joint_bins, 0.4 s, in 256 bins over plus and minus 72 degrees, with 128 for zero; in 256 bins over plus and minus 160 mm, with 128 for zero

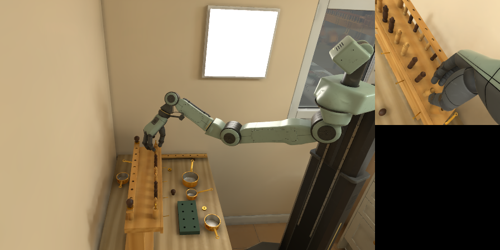R joints 50 63 52 28 -96 -51, 638 -505 326, -7 -2 -100, 99 15 -7, 28, tips 19 35 149, 31 77 150, 8 86 152, -13 49 80. Torso joints 666. Base. Camera 1056 593 1147, -41 -76 -51, -89 45 5

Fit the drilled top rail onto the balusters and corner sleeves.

130 126 133 134 129 129 65 128 128 128 128 128 128 128 120 126 128 128 128 128 128 128 128
